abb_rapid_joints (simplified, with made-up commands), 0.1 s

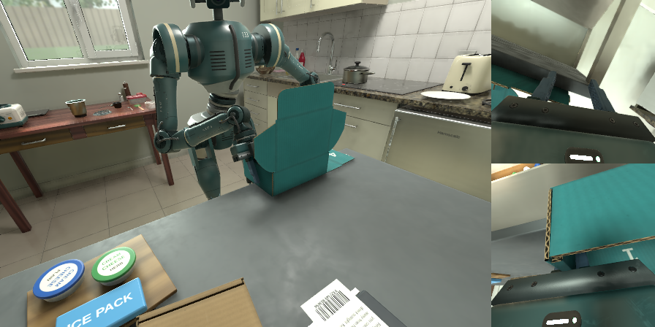R joints 13 15 -36 114 1 -91 38, 452 -109 829, 52 0 -85, 0 100 0, 9. L joints 0 59 -61 109 -65 -51 129, 398 281 774, 96 -4 -29, 0 99 -17, 62. Torso joints 412. Base. Camera 948 -443 1203, -76 44 -47, 52 85 -4
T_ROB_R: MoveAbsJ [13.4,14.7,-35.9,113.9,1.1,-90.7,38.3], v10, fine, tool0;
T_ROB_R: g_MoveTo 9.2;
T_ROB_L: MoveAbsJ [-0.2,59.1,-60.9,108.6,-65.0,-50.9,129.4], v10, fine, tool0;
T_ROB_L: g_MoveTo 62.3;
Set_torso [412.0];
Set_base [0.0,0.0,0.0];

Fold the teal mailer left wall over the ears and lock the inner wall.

T_ROB_R: MoveAbsJ [12.6,15.0,-36.3,112.2,0.3,-88.0,38.8], v80, fine, tool0;
T_ROB_R: g_MoveTo 6.5;
T_ROB_L: MoveAbsJ [-0.3,63.2,-59.3,115.5,-61.2,-51.4,125.4], v300, fine, tool0;
Set_torso [411.1];
Set_base [0.1,0.0,0.0];
